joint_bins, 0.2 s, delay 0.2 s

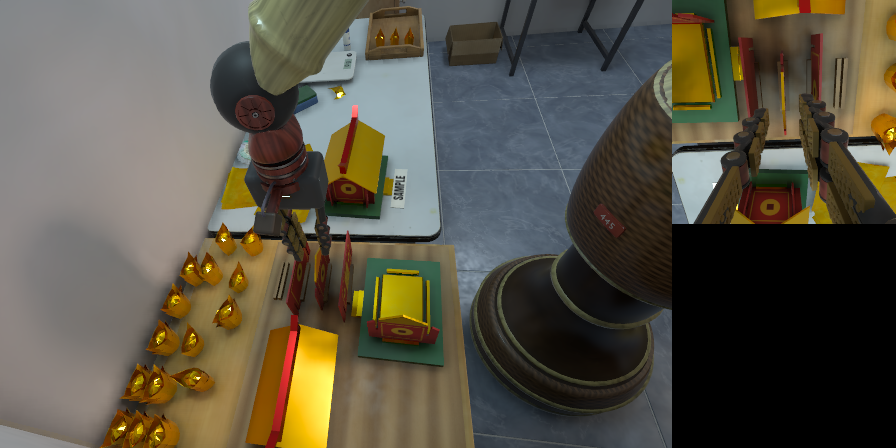R joints 5 39 23 71 0 47 105, 721 -62 154, 0 1 -100, 94 -35 0, 30. Torso joints 264. Base. Camera 691 246 605, -3 -59 -80, -96 23 -13

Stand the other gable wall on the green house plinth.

128 134 130 125 127 123 130 58 128 128 128 128
